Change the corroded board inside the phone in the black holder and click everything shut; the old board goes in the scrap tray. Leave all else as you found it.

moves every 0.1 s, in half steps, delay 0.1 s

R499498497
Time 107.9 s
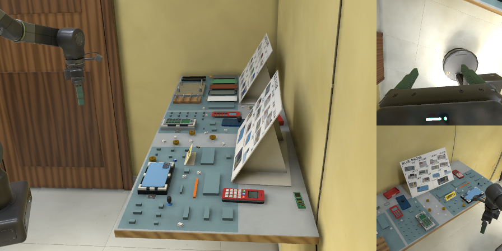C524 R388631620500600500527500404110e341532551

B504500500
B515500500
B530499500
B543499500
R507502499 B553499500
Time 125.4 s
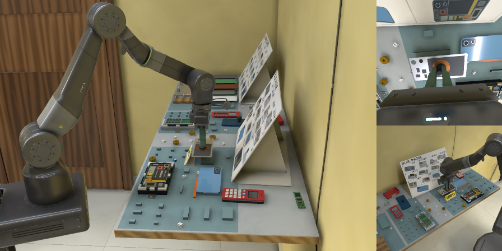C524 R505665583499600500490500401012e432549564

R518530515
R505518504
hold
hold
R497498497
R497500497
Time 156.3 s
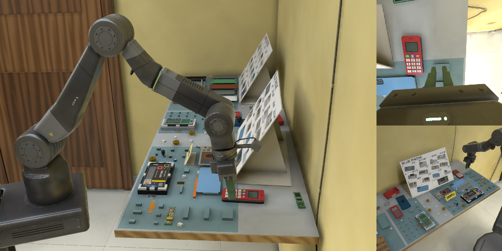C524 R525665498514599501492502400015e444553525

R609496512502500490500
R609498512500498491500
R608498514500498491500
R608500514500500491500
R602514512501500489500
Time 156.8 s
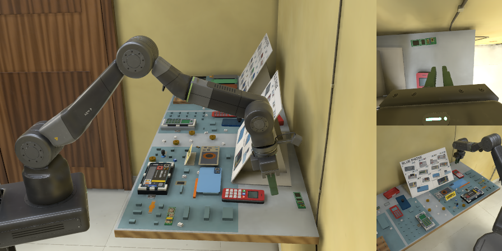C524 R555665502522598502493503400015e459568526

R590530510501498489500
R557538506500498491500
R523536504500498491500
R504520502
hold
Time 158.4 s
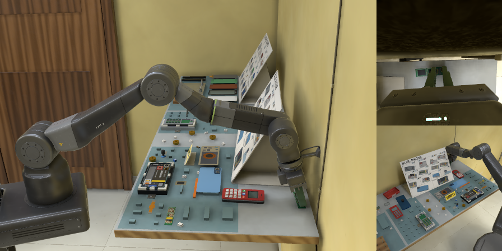C524 R575678507529596502495504400015e473589528

hold
hold
hold
hold
hold
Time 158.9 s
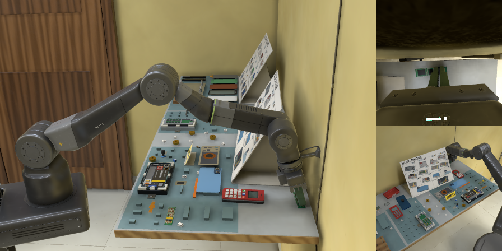C524 R574678507530595503495505400003e473589528

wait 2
R499496502
R496494500
R484494493497502501500
R467494481
R442496467496504500500
R424496459496506500500
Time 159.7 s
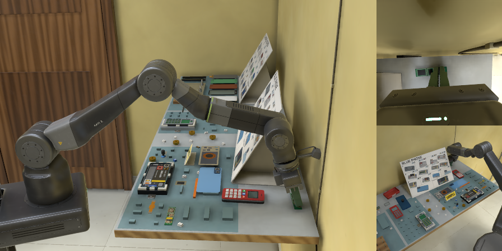C524 R570678504529596501494503400003e471586528

R434496466496506500500
R455498477
R477502487497502501500
R491502496497502501513
hold
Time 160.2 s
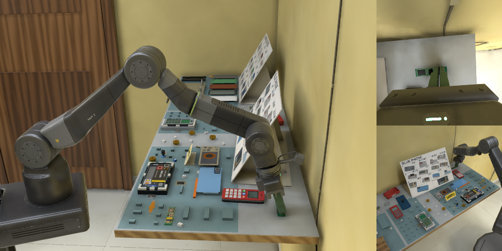C524 R558678496529596497490500401003e464575524

hold
R497500501
hold
hold
R499496502
R499492502
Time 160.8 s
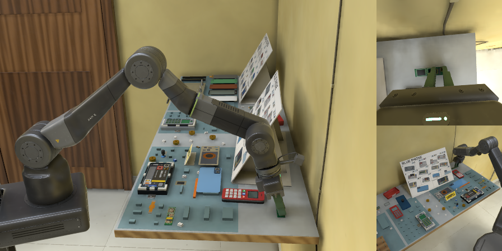C524 R558678496529596497490500401016e465575525

R497486501501500503500
R495484502501500516500
R495486502504500530500
R495490502505500537500
R494488499505500537500
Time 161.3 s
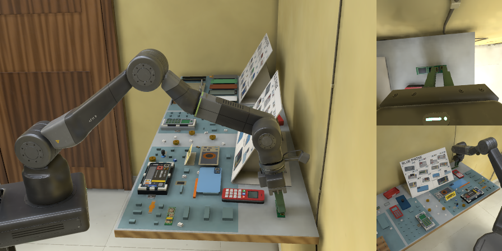C524 R557676497517598498490500401016e467579524

R495490502503500523500
hold
hold
hold
R498512499
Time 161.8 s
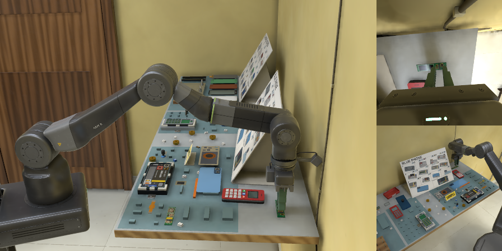C524 R557674497500600500490500401016e472588524

R498524499
R497522501
R497512501
hold
R497502501
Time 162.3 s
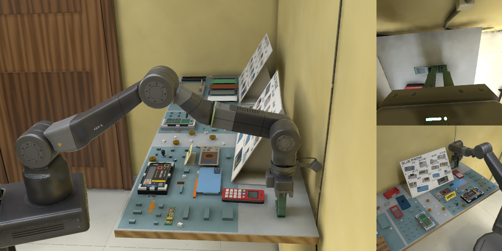C524 R557679496500600500490500401016e473590524

R497500501500500500484
hold
hold
hold
hold
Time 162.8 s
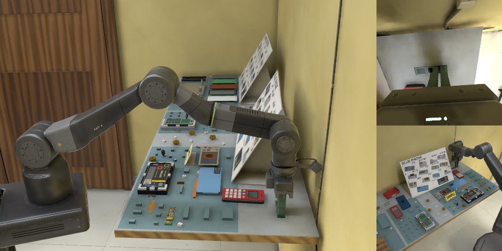C524 R556679496500600500490500401004e473590524

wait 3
R499490502
R497480501
R497460503
R490444507
R468436518
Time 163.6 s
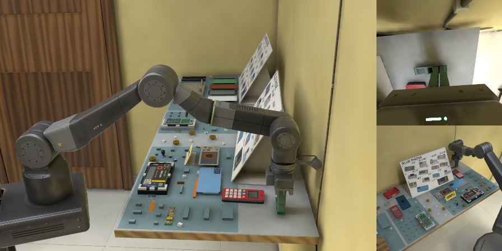C524 R556675496500600500490500401003e472588524

R439442532
R419462542
R410486549
R407498550
R405498549
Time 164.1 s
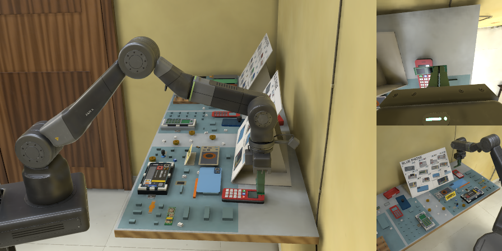C524 R540664505500600500490500401003e459567529

R404498551
R406498552
R407498550
R405498549
R405498549
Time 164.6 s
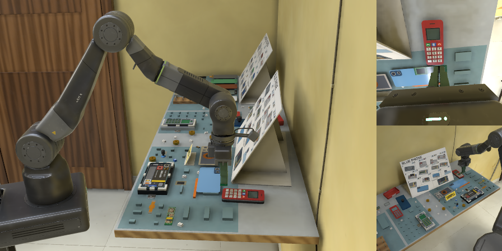C524 R515664518500600500490500401003e442551535

R405498549
R406498552
R407498550
R405498549
R405498549
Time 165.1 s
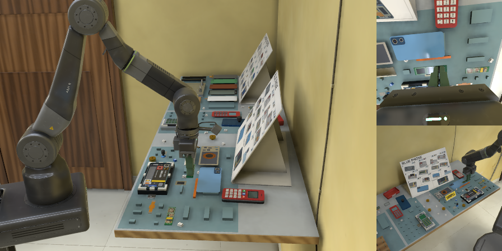C524 R489664531500600500490500401003e424540541

R405498549
R408500548
R411512545
R422524541
R448534527
